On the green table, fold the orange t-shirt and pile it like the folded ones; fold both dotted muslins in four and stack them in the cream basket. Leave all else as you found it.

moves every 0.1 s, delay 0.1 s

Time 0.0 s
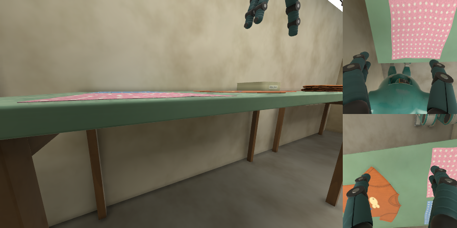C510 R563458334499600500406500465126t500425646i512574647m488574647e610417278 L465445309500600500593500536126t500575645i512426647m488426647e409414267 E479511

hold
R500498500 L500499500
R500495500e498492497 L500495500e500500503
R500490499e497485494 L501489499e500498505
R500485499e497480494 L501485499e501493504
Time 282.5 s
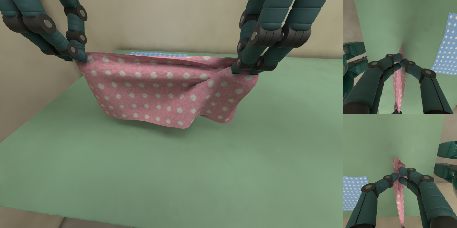C545 R526515294500600500488500401000t500489645i512505646m488504647e599446273 L464514301500600500512500599000t500509646i512498646m488497647e395440282 E507546

B500462500
B500463501
B500464501
B500465500
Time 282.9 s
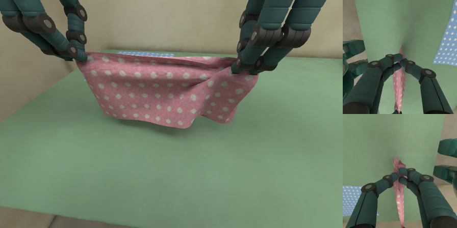C545 R526515294500600500488500401000t500489645i512505646m488504647e599446273 L464514301500600500512500599000t500509646i512498646m488497647e395440282 E507546

B500467500
B500469500
B500471500
B500474500
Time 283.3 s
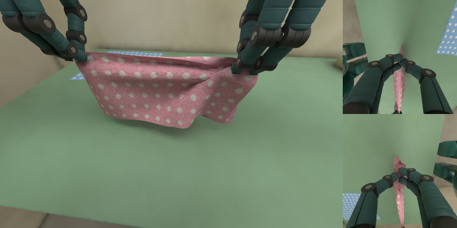C545 R526515294500600500488500401000t500489645i512505646m488504647e598446273 L464514301500600500512500599000t500509646i512498646m488497647e395440282 E507546

B500478501
B500482501
B500486500
B500490500
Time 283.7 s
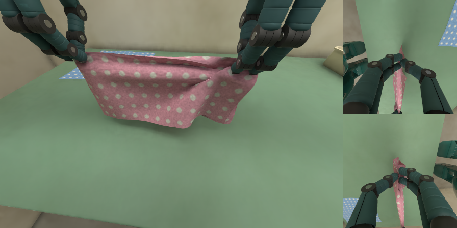C545 R526515294500600500488500401000t500489645i512505646m488504647e598446273 L464514301500600500512500599000t500509646i512498646m488497647e394440282 E507546

B500494500
hold
hold
R499500501
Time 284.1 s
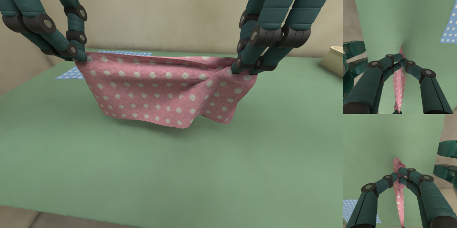C545 R526515294500600500488500401000t500489645i512505646m488504647e597446273 L464514301500600500512500599000t500509646i512498646m488497647e393440282 E507546

R500500504500499500500 L500500502500499500500
R501500507501498500500 L500500503501498500500
R500500510501497500500 L499500504501497500500
R500500513501496500500 L498500506501496500500
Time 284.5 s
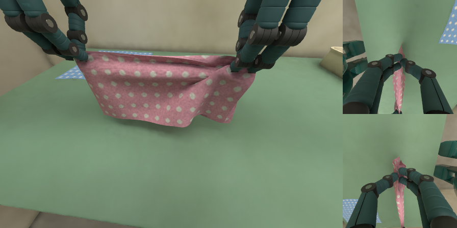C545 R526515295500600500490500401000t500489645i512505646m488504647e597446274 L464514302500600500511500599000t500509646i512498646m488497647e393440282 E507546

R500500516502496500500 L499500507502496500500
R500500518502496499500 L499500507502495500500t500486493
R500500520502495499500 L499500508502494500500
R499500522502494500500 L499500509502494500500
